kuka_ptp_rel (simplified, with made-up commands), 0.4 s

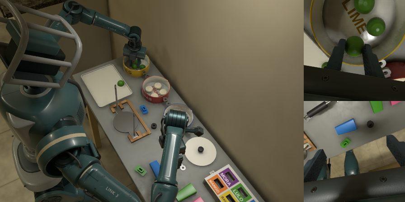R joints 100 67 -88 120 -82 97 -120, 380 -280 246, 1 0 -100, -12 -99 0, 110. L joints 89 51 -112 81 -87 68 81, 511 333 59, 0 0 -100, 78 -63 0, 32. Torso joints 395. Base. Camera 63 -684 1214, 29 53 -80, 90 -44 4

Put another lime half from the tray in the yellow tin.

R: PTP_REL {A1 -0.03, A2 0.02, A3 -0.02, A4 -0.02, A5 -0.03, A6 -0.04, A7 -0.05}
L: PTP_REL {A1 -3.09, A2 -1.49, A3 -0.58, A4 -2.53, A5 -0.55, A6 -3.09, A7 -0.56}
L: GRIP(29.9)
